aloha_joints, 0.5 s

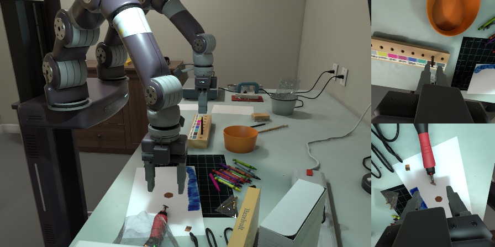R joints 35 40 7 98 0 35 56, 410 -437 69, 0 0 -100, -100 1 0, 60. L joints -28 33 14 84 0 49 29, 462 -26 132, 0 1 -100, 1 -100 -1, 16. Torso joints 620. Base. Camera 539 -1031 442, -13 93 -34, 99 13 -1
[-0.492, 0.582, 0.247, 1.461, -0.006, 0.855, 0.502, 0.17, 0.614, 0.705, 0.124, 1.702, -0.005, 0.611, 0.969, 0.64, 0.620, 0.000, 0.000, 0.000]

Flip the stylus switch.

[-0.490, 0.582, 0.246, 1.461, -0.006, 0.856, 0.501, 0.17, 0.709, 0.805, 0.088, 1.558, -0.003, 0.695, 0.872, 0.29, 0.620, 0.000, 0.000, 0.000]
